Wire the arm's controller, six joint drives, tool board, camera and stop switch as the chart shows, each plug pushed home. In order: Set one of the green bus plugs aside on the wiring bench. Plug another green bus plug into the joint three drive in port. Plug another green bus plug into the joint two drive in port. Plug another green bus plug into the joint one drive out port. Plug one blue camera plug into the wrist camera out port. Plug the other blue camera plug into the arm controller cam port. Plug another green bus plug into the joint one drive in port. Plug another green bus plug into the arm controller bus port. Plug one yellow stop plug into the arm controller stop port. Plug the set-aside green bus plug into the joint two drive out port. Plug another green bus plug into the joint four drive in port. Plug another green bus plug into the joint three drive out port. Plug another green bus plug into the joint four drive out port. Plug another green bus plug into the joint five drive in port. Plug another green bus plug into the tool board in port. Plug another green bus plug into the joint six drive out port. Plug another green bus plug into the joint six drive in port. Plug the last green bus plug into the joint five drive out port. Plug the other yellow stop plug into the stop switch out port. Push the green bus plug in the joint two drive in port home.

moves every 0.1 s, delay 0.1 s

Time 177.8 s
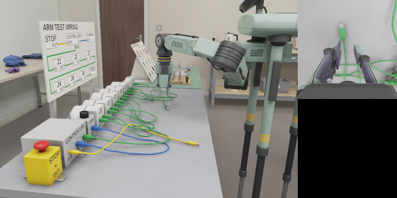C517 R519581554499600500400499494030e571529483

R506505495
hold
hold
hold
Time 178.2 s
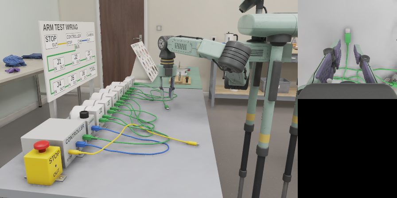C517 R521583552500600500401500486030e576529481

R500508500
R500516500
R500523500
R500525500
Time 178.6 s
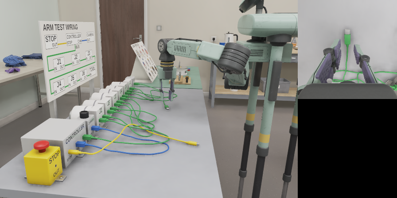C517 R521588552500600500401500486030e575531480

R500522501
R500515500
R500508500
hold
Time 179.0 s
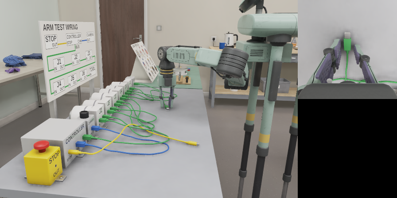C517 R521595552500600500401500486030e574534479

hold
R500500500500500500470
hold
hold
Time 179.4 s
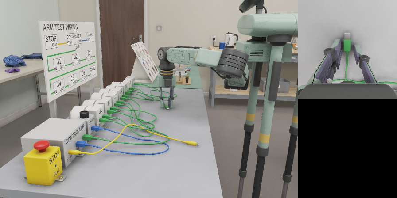C517 R521595552500600500401500486026e574534479

hold
hold
hold
hold
